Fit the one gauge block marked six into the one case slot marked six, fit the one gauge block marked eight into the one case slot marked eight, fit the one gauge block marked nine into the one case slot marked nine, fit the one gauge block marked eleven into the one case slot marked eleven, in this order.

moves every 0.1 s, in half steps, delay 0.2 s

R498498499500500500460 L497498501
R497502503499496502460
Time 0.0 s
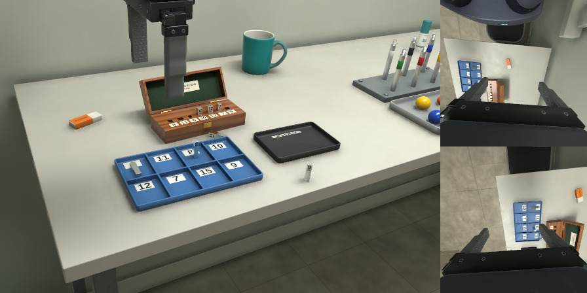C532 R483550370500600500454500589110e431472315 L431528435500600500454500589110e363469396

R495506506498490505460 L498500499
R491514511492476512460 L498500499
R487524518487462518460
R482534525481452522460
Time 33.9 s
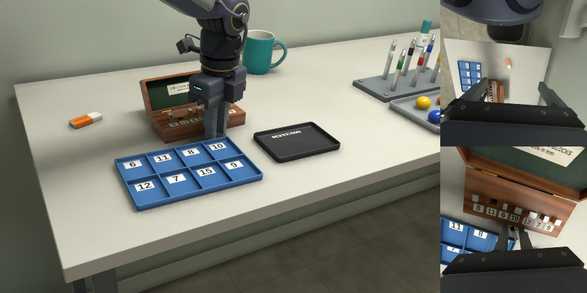C532 R503600422500600500561500579021e457502372 L431528435500600500454500589110e363469396

hold
hold
hold
hold
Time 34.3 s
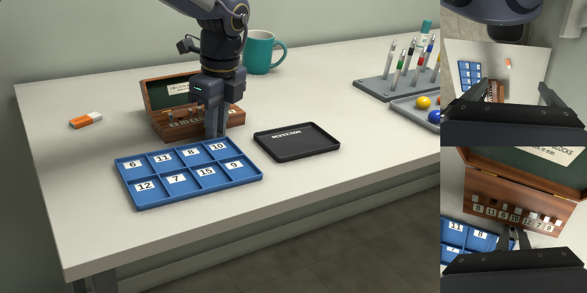C532 R503601422500600500561500579011e457503372 L431528435500600500454500589110e363469396

hold
hold
R498484499
R498468499
R499452497
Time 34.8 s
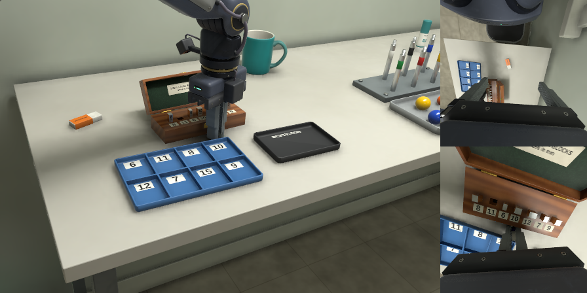C532 R503600422500600500561500579008e457503372 L431528435500600500454500589110e363469396

R502448495503502503500
R509458489511506514500
R518476480522508525500
R525486470532512536500
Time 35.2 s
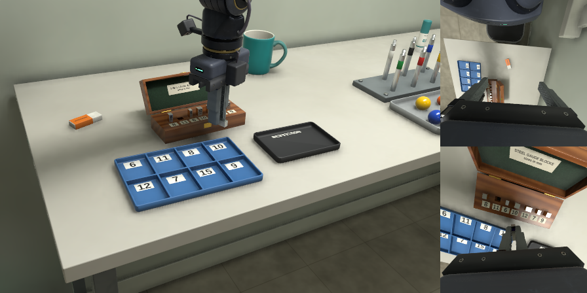C532 R504591422498600502562500579008e456499370 L431528435500600500454500589110e363469396

R533486462539516544500
R540486456547518547500
R540486455550520549500
R539488454551520547500
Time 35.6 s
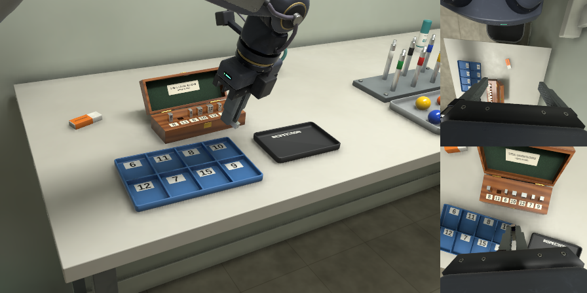C532 R510587415472592526569500572008e467503357 L431528435500600500454500589110e363469396

R541488453553518544500
R542490451555518543500
R542490451556518541500
R541492448557520539500
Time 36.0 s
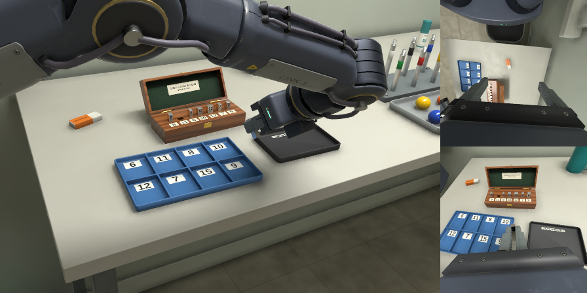C532 R519585405452563561579500562008e480518339 L431528435500600500454500589110e363469396

R540494450556518536500
R533504456550516529500
R525516465540512523500
R514532480524508515500
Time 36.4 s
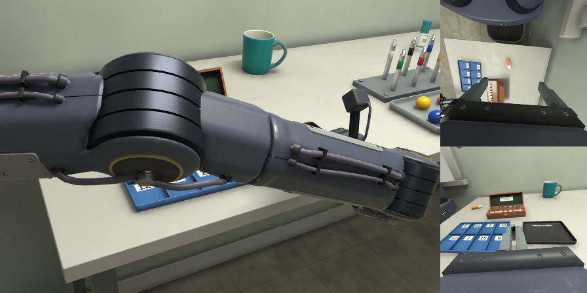C532 R529584394450519585586500551008e487541326 L431528434500600500454500589110e363469396

R503546493512504508500
R497542501
R497530501
R497514501
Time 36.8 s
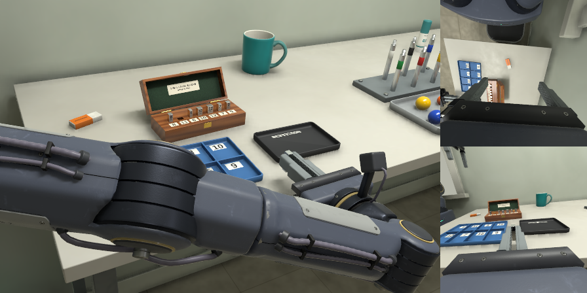C532 R532591390454500589589500546008e487561326 L431528434500600500454500589110e363469396

hold
hold
hold
hold
R495496502
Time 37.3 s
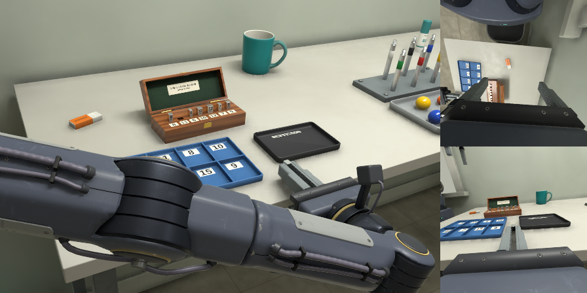C532 R532595390454500589589500546008e486567329 L431528434500600500454500589110e363469396

R494496504
hold
R495498502
hold
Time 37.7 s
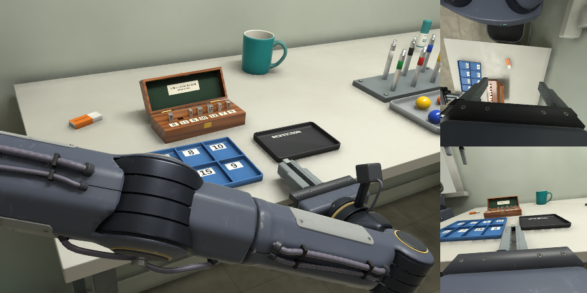C532 R532594391454500589589500546008e486566328 L431528434500600500454500589110e363469396

hold
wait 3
R497500501
R497504501
hold
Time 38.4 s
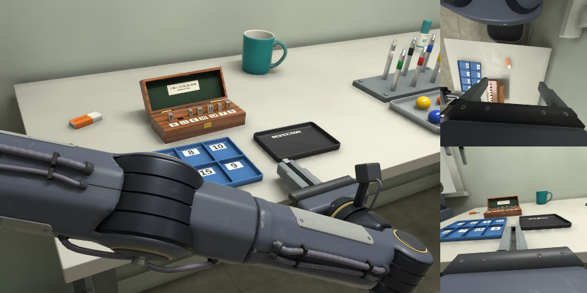C532 R532594391454500589589500546008e486565328 L431528434500600500454500589110e363469396

R496500500
hold
R497500501
hold
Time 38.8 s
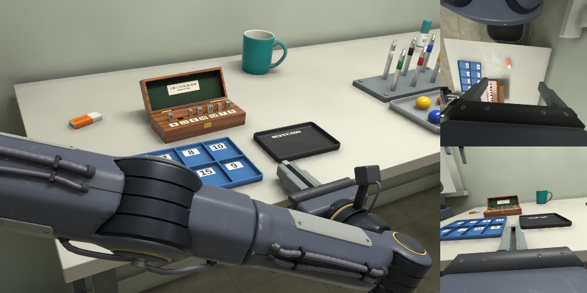C532 R532595391454500589589500546008e486567329 L431528434500600500454500589110e363469396

hold
R496498500
hold
hold
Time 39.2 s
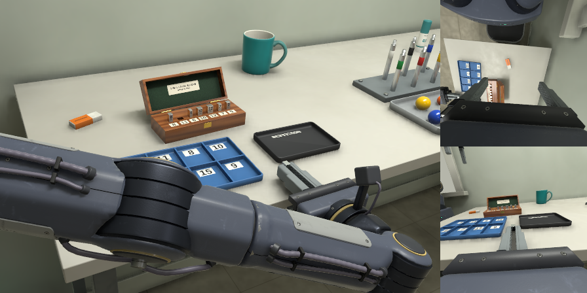C532 R532595391454500589589500546008e486568329 L431528434500600500454500589110e363469396

hold
R497498501500500500518
hold
hold
hold
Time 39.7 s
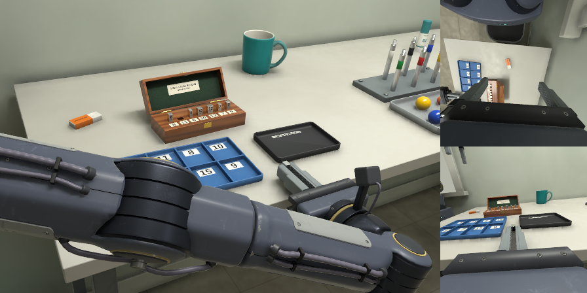C532 R532595391454500589589500546008e486568329 L431528434500600500454500589110e363469396

R496498500
hold
hold
hold
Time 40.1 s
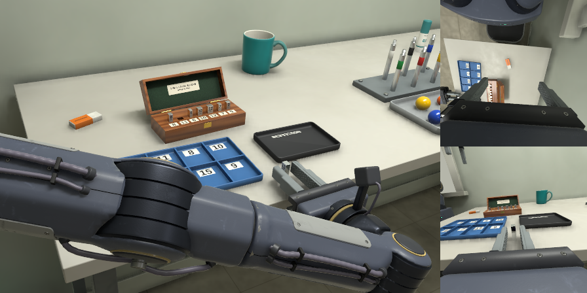C532 R532596391454500589589500546026e486568329 L431528435500600500454500589110e363469396

R497494501494500495500
R497492501483500490500
R497492501468500483500
R496498500455500478500
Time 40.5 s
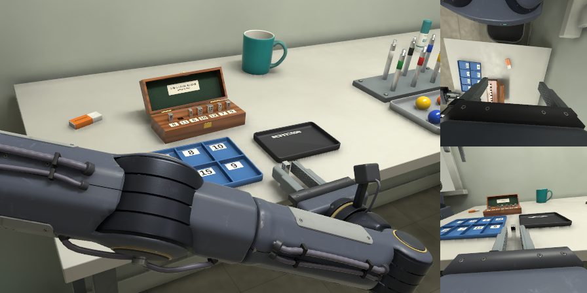C532 R532595391454504589589500546026e486566328 L431528435500600500454500589110e363469396

R496496498445500471500
R496498498440500468500
R498498499436500467500
R499498497436500467500
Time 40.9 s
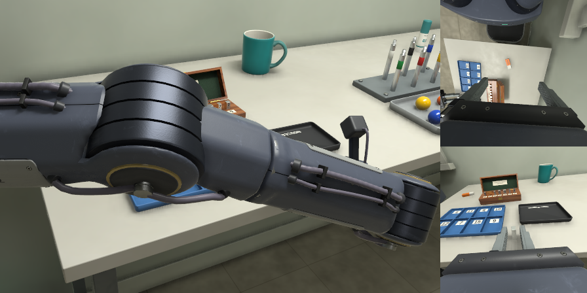C532 R532595391458541581589500546026e487542325 L431528434500600500454500589110e363469396

R499496497438500467500
R498498499437500469500
R498498499435500468500
R498496499438498467500
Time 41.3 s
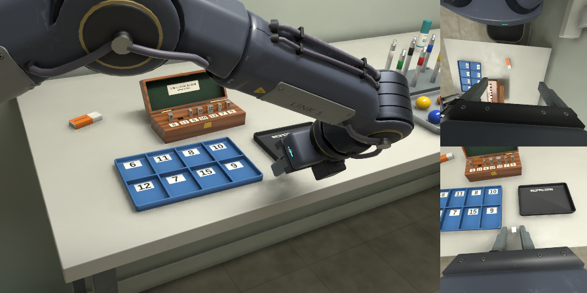C532 R532595390473581553589500546026e481518333 L431528434500600500454500589110e363469396

R498496499445500471500
R500498500450500475500
R499498502464500482500
R497498501479500488500
